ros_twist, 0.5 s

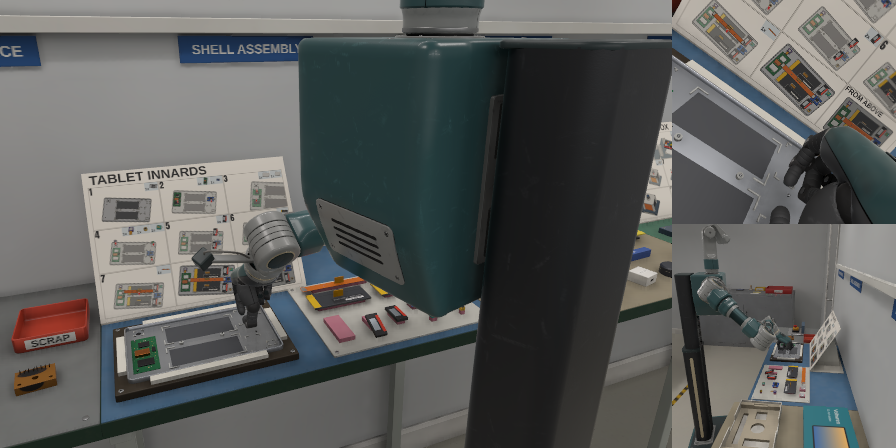R 460 9 38, 3 5 -100, 97 -25 2, 10, tips 17 29 106, 18 65 108, 6 43 74, -10 40 66, -22 39 60. Base. Camera -290 382 530, 74 -57 -35, -61 -79 0

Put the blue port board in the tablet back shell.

twist: {linear: {x: -0.067, y: -0.222, z: -0.001}, angular: {x: -0.03, y: 0.01, z: 0.00}}
gripper: {position: 0.010}
thumb: {thumb_x: 0.000, thumb_y: 0.000, thumb_z: 0.000}
index: {index_x: 0.000, index_y: 0.000, index_z: 0.000}
middle: {middle_x: 0.000, middle_y: 0.000, middle_z: 0.000}
ring: {ring_x: 0.000, ring_y: 0.000, ring_z: 0.000}
little: {little_x: 0.000, little_y: 0.000, little_z: 0.000}
cmd_vel: {linear: {x: 0.000, y: 0.000}, angular: {z: 0.000}}
